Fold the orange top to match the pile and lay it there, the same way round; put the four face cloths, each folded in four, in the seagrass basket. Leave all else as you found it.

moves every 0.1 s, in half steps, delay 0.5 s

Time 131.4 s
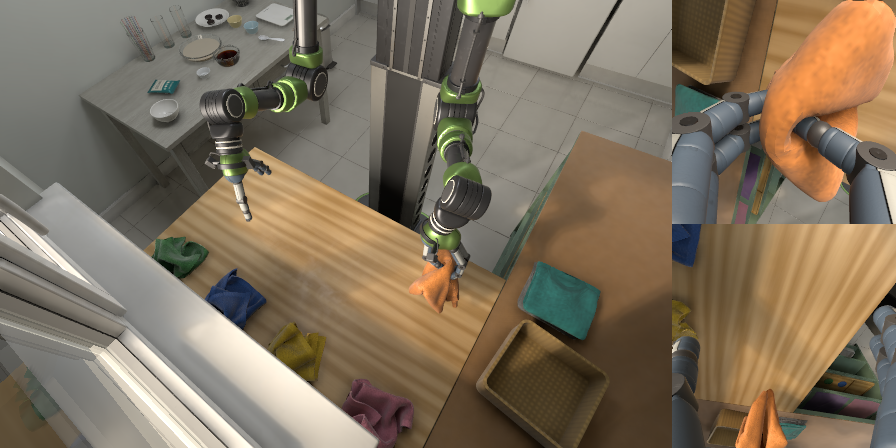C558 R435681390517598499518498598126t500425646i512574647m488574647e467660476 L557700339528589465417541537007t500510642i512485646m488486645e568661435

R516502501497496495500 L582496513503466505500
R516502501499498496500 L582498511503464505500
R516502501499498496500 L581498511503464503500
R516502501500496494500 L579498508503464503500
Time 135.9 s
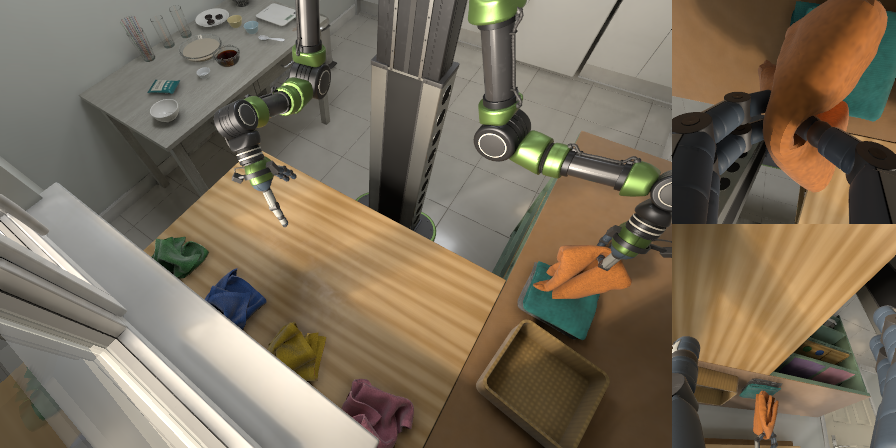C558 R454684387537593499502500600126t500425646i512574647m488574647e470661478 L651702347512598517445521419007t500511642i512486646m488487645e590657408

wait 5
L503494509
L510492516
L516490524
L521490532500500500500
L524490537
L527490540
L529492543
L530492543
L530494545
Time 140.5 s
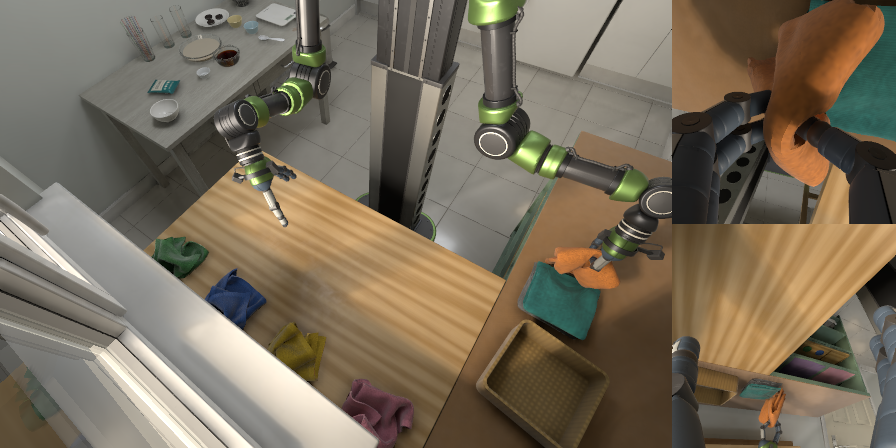C558 R454684387537593499502500600126t500425646i512574647m488574647e470661478 L655715351512598518444521420007t500511642i512486646m488487645e590657410

L489506488
L494504494
hold
hold
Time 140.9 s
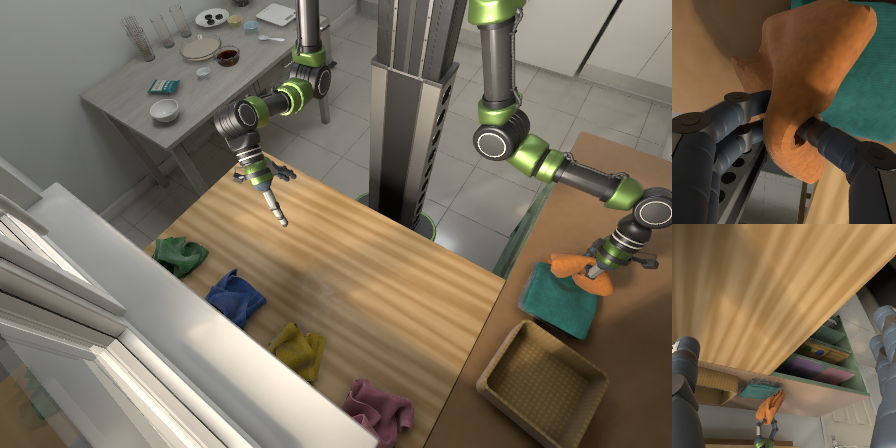C558 R454684387537593499502500600126t500425646i512574647m488574647e470661478 L652718347512598518444521420007t500511642i512486646m488487645e590657409

hold
hold
hold
hold
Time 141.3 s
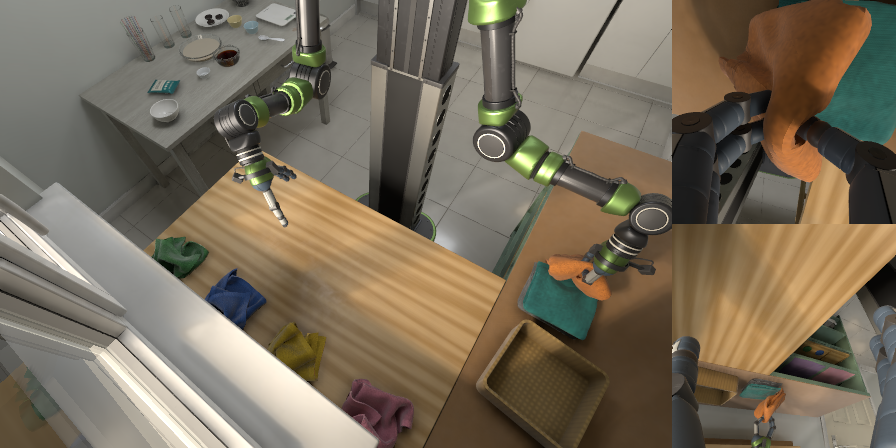C558 R454684387537593499502500600126t500425646i512574647m488574647e470661478 L650719345512598517444521420007t500511642i512486646m488487645e589657408

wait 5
L496500499
L494502494
L491506489
L488508486
L485510481
L484514478
L482516478
L482516478
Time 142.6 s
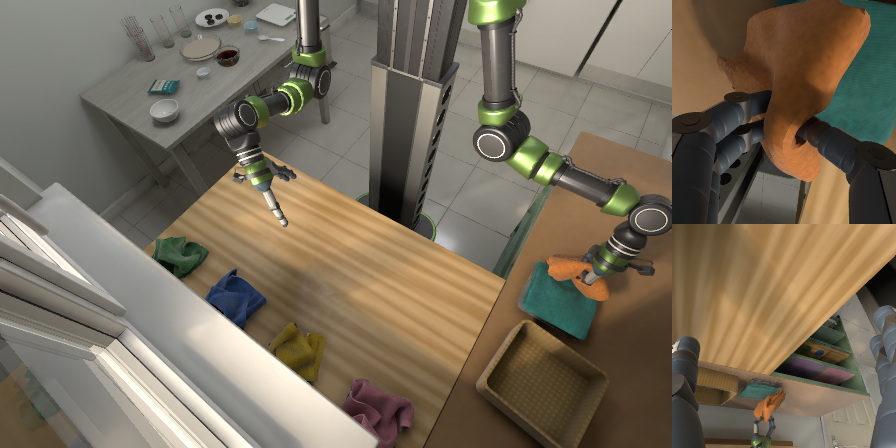C558 R454684387537593499502500600126t500425646i512574647m488574647e470661478 L650720344512598517444521420007t500511642i512486646m488487645e589657407

L482516478
L483518480
L483518480
L483520480
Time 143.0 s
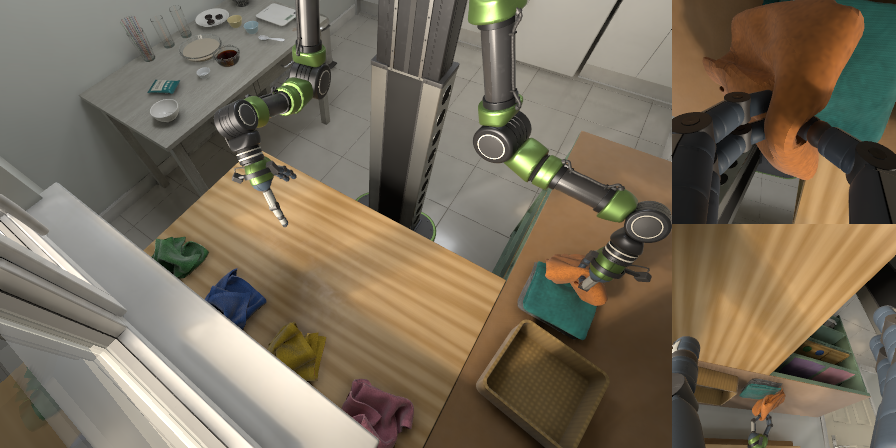C558 R454684387537593499502500600126t500425646i512574647m488574647e470661478 L648722341512598518444521420007t500511642i512486646m488487645e589656406

L484518478
L483520480
L483520480498500499500
L483522480
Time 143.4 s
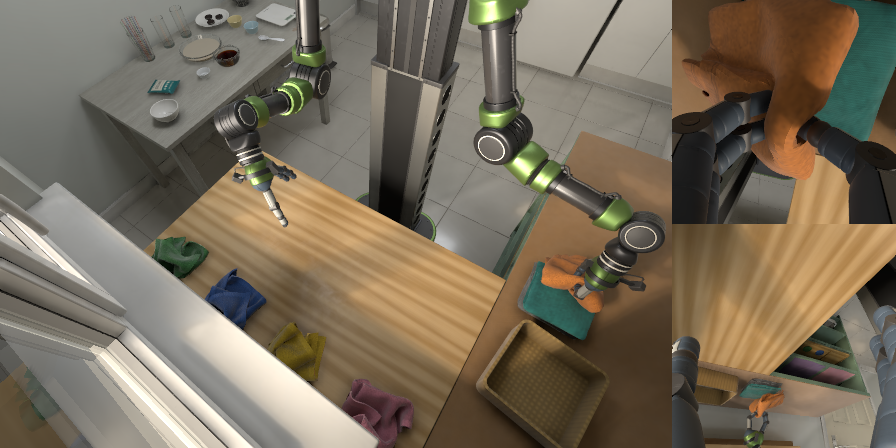C558 R454684387537593499502500600126t500425646i512574647m488574647e470661478 L645725337512598518444521420007t500511642i512486646m488487645e589656404

L485522483
L485524483
L486524483
L486524483
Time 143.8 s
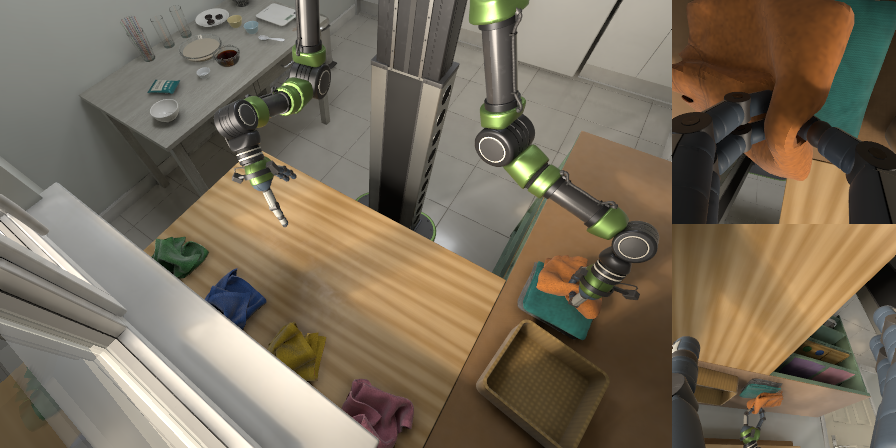C558 R454684387537593499502500600126t500425646i512574647m488574647e470661478 L642728333512598518444521420007t500511642i512486646m488487645e590655402

L488522486
L489522488
L490518491
L494514494
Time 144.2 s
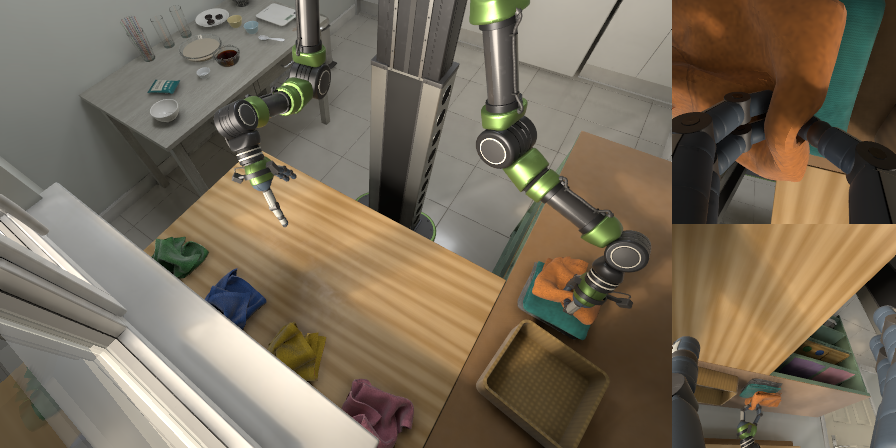C558 R454684387537593499502500600126t500425646i512574647m488574647e470661478 L640733330512598517444521420007t500511642i512486646m488487645e590654400

hold
hold
L497504501
hold
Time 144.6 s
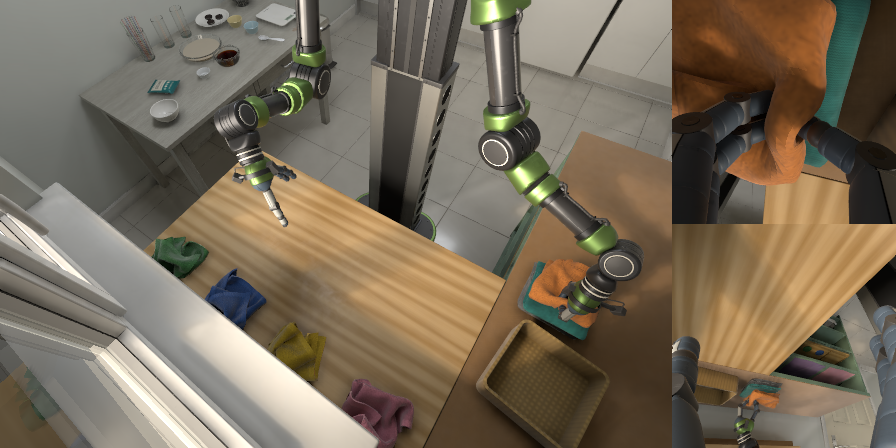C558 R454684387537593499502500600126t500425646i512574647m488574647e470661478 L638737327512598517444521420007t500511642i512486646m488487645e590653397

hold
hold
hold
hold
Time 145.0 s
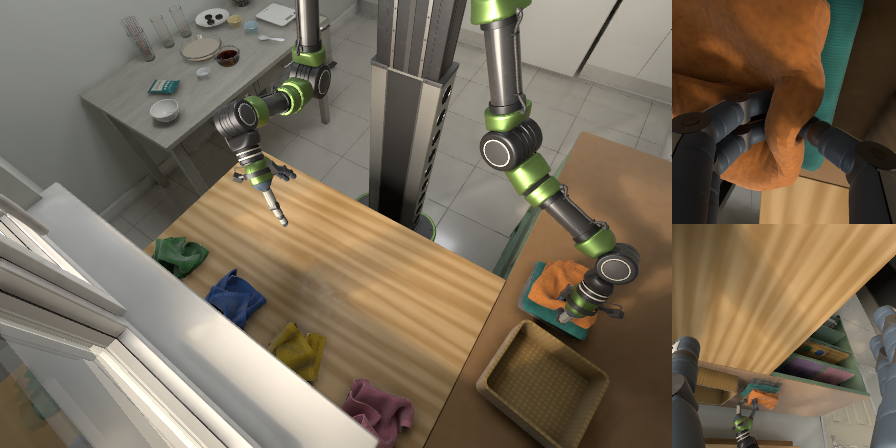C558 R454684387537593499502500600126t500425646i512574647m488574647e470661478 L637738326512598517444521420007t500511642i512486646m488487645e591653396

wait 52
L496502501
L495498496t500485493m500513495
L493496496t500490496i500511496m500509497
L494494494499500502500t500501501i500502499m500500499
L493494496t500508502i500495500m500494501
L493496496497500503500t500510502i500494500m500493501
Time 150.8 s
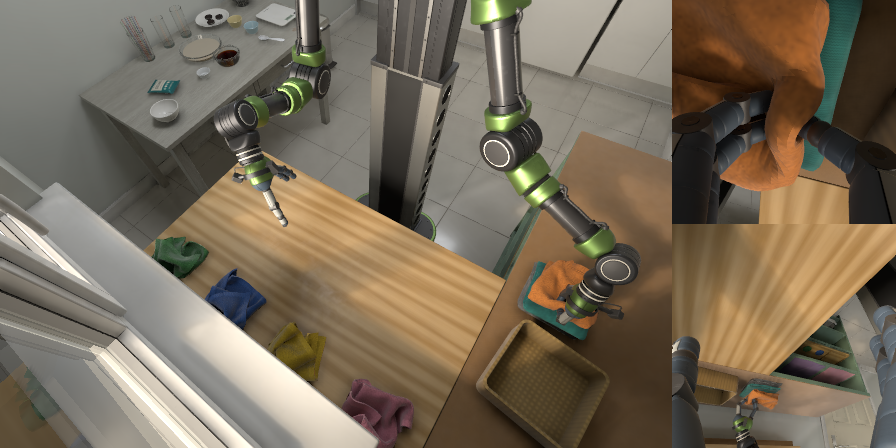C558 R454684387537593499502500600126t500425646i512574647m488574647e469661478 L637738326512598517444521420007t500511642i512486646m488487645e591653396

L495496496497500503500t500511502i500493501m500492502
L494498498497500503500t500509501i500493500m500492501
L497496497497500503500i500493501m500492501
L496498499497500503500i500492500m500492500
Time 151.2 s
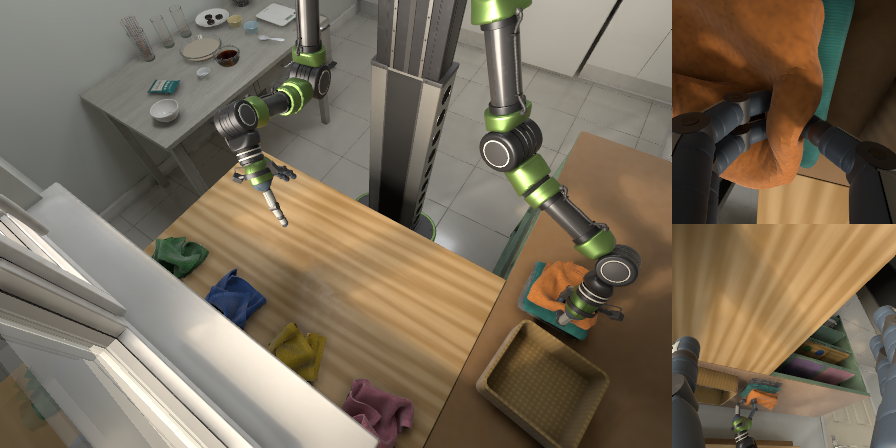C558 R454684387537593499502500600126t500425646i512574647m488574647e469661478 L636737324512598517444521420011t500513644i512485646m488486645e590653396

L497498497497500503500i500493500m500493500
L496498499t500503500i500492500m500492500
L495498496497500501500
L495496496496500501500t500505500i500494500m500494500
